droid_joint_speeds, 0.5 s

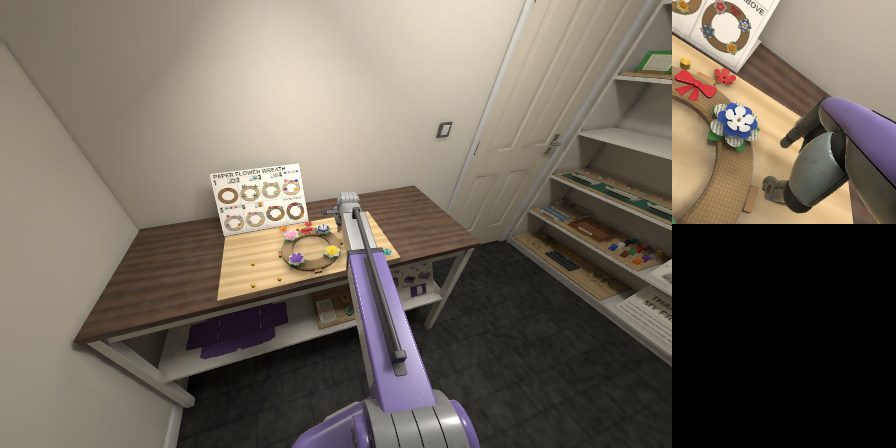R joints 15 95 142 2 -58 0, 761 -174 96, 1 2 -100, 97 -26 0, 20, tips 15 20 122, 15 75 123, 6 36 87, -9 31 78, -19 32 70. Torso joints 593. Base. Camera 36 137 735, 72 -30 -62, -38 -92 0

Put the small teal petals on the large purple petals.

[0.23, -0.04, -0.105, -0.16, 0.02, 0.23, 0.78, 0.000, 0.000, 0.000, 0.000, 0.000, 0.000, 0.000, 0.000, 0.000, 0.000, 0.000, 0.000, 0.000, 0.000, 0.000, 0.000, 0.000, 0.000, 0.000]
